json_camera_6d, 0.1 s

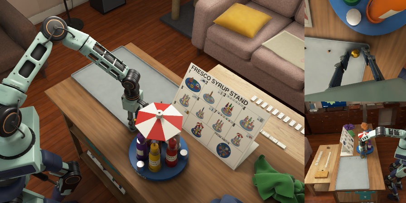R -84 91 1441, 1 65 76, -42 69 -58, 48. Base. Camera 1184, -1 -65 -76
{"arm": {"position": [-0.084, 0.091, 1.441], "rotation": [0.907, 0.312, -0.282, -0.420, 0.695, -0.584], "gripper": 0.048}, "base": [0.000, 0.000, 0.000]}

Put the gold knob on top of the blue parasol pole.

{"arm": {"position": [-0.084, 0.091, 1.441], "rotation": [0.907, 0.314, -0.279, -0.420, 0.694, -0.584], "gripper": 0.048}, "base": [0.000, 0.000, 0.000]}
